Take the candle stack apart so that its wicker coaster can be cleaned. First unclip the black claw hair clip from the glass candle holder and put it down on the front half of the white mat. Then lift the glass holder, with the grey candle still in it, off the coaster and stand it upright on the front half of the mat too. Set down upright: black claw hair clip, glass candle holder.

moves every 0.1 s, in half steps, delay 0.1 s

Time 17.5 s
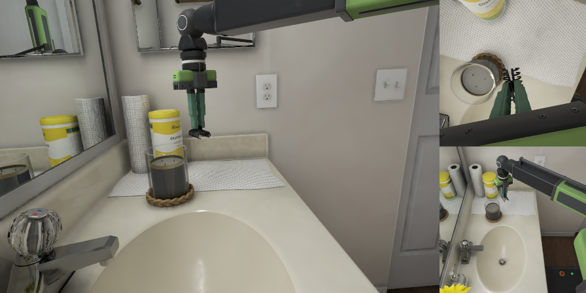C514 R486529420499600500587501549009e507462405

R629500555
R629500555
R624500552
R614498549
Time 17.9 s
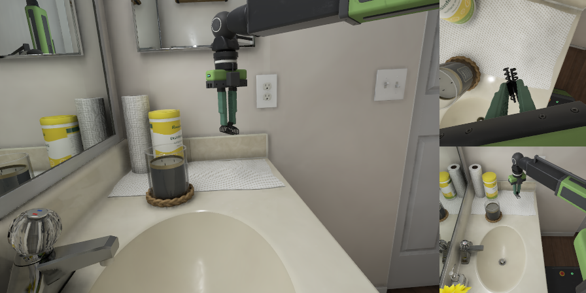C514 R508529429499600500587500549018e526462412

R596500542
R573500532
R546500520
hold
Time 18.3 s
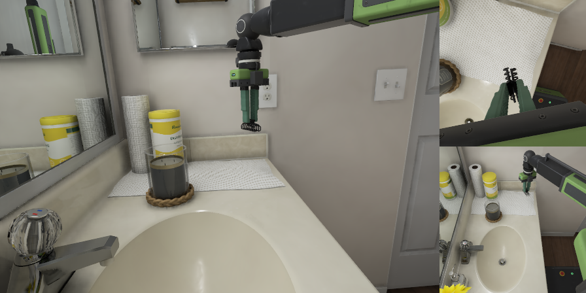C514 R522529435500600500587500549018e539462416

hold
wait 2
R500502500
R500510500e499510502
R500524500e499524502
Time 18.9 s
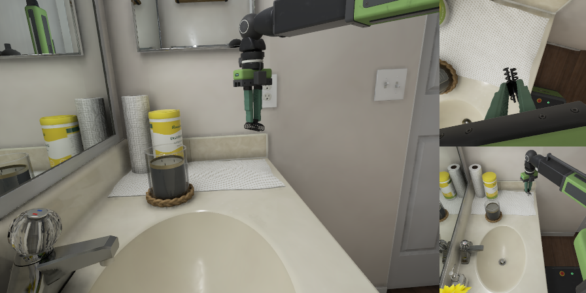C514 R523529436500600500587500549018e539462417

R500540500e499540502
R500556500e499550502
R500568500e499556502
R500570500e499558502
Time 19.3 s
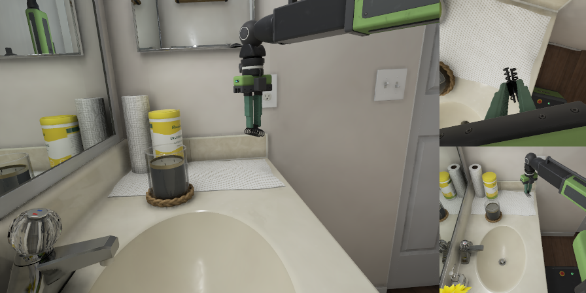C514 R523536436500600500587500549018e539470417

R500572500e499558502
R500570500e499558502
R499570502e499558502
R499572502e499558502
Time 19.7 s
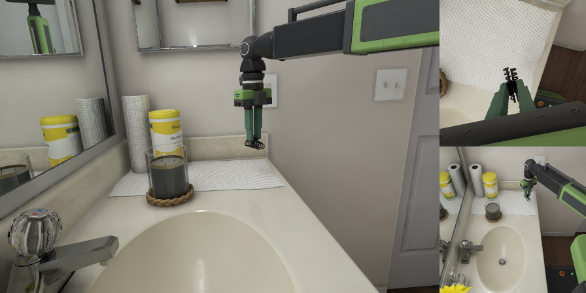C514 R523546435500600500587500549018e539480417

R500570500e501558503
R500572500e502558501
R500570500e502558501
R500570500e500558500
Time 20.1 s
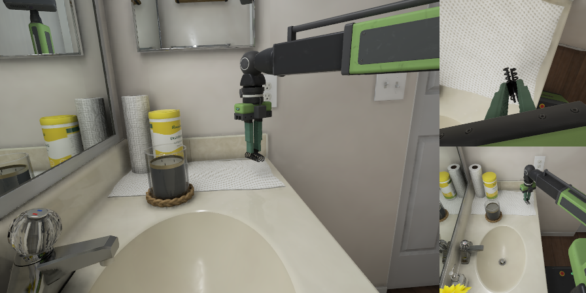C514 R523556436500600500587500549018e539490417

R500568500e500558500
R500560500e500558500
R500548500e502548501
R500530500e502530501
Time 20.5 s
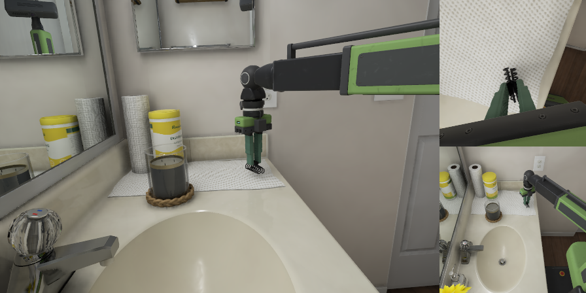C514 R523566436500600500587500549018e539500417

hold
hold
hold
R500500500500500500514
